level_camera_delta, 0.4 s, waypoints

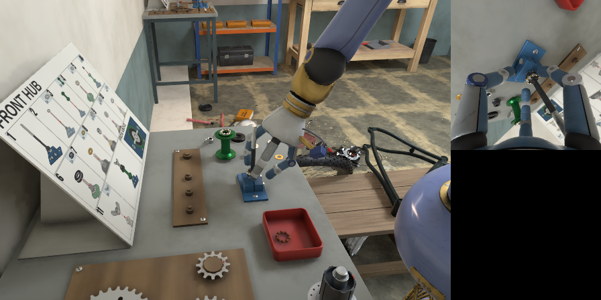R 67 406 573, -45 89 -6, -88 -45 -13, 45, tips 0 -30 147, 27 15 147, -26 15 146. Base. Camera 451, -1 53 85, 100 1 0

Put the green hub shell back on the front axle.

R539381517509481498501t500500500i500500500m500500500 B500500500
